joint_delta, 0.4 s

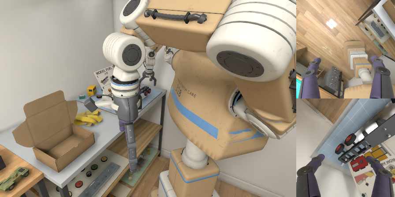R joints 35 121 -94 104 -31 -6 84, 30 -730 128, -4 -34 -94, 100 -8 -1, 110, tips 0 -64 146, 0 63 147. L joints 135 20 -108 98 -84 41 -106, 364 187 377, 0 0 -100, 0 -100 0, 126, tips 0 75 146, 0 -74 147. Torso joints 608. Base. Camera 423 532 690, -27 -85 -46, -96 29 3

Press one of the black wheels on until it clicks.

R535407506198408814670500t500501500i500500500 L500502500502500500500500 B500500500
